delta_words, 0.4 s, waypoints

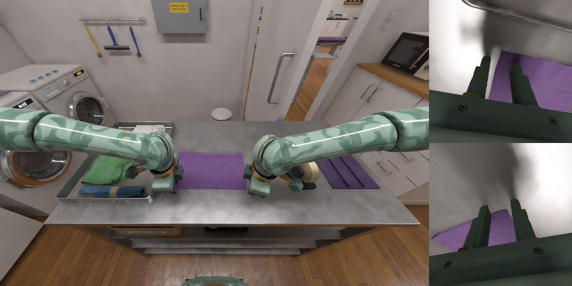R 127 448 238, -3 99 16, -28 14 -95, 29. L -139 453 245, 0 100 10, -1 -10 99, 28. Base. Head 0 45. Camera 476, 0 71 71, 100 0 0

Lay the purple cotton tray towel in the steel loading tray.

R left 4 up 17 near 7 tipnear 5 cw 15 open 7 L up 13 near 13 tipnear 6 cw 4 open 3 B500501500 E500500
